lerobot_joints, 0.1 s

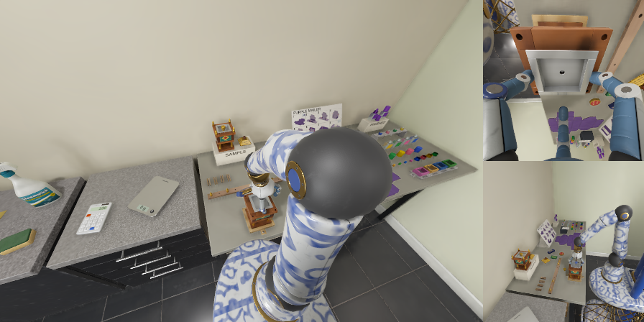R joints -27 1 -29 138 -23 39 44, 355 -74 163, 6 -26 -97, 88 -45 17, 85, tips 0 -56 146, 44 27 147, -38 22 147. Torso joints 582. Base. Camera 19 129 759, 68 -19 -70, -27 -96 0
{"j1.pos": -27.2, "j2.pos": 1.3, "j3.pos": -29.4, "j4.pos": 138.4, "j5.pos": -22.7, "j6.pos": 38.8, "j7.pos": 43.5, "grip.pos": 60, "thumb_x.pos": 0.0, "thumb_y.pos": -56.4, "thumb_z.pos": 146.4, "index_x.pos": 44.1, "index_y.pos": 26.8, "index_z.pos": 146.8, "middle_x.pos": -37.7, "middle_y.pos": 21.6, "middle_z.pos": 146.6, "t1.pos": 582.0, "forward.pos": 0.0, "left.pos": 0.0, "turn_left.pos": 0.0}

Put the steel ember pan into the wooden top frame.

{"j1.pos": -27.3, "j2.pos": 2.5, "j3.pos": -29.2, "j4.pos": 137.5, "j5.pos": -22.1, "j6.pos": 39.9, "j7.pos": 43.1, "grip.pos": 49, "thumb_x.pos": 0.0, "thumb_y.pos": -53.4, "thumb_z.pos": 146.6, "index_x.pos": 40.4, "index_y.pos": 21.9, "index_z.pos": 146.6, "middle_x.pos": -37.4, "middle_y.pos": 21.4, "middle_z.pos": 146.6, "t1.pos": 582.1, "forward.pos": 0.0, "left.pos": 0.0, "turn_left.pos": 0.0}
